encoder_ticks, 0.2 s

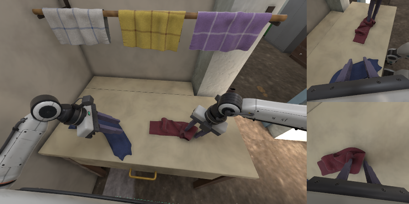R joints 79 48 -102 110 -105 60 93, 433 -158 807, 10 20 -97, -47 -85 -23, 46. L joints 1 38 -1 129 64 -89 -28, 389 192 878, 28 -50 -82, -87 -49 0, 44. Torso joints 372. Base. Head 6 49. Camera 148 8 1339, 66 7 -75, 10 -100 0
2944,2599,883,3299,853,2732,3109,46,2055,2484,2034,3520,2771,1033,1732,44,372,0,0,2048,2113,2602

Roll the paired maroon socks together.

2940,2597,882,3296,850,2729,3109,46,2056,2484,2034,3520,2771,1033,1732,44,372,0,0,2048,2113,2602
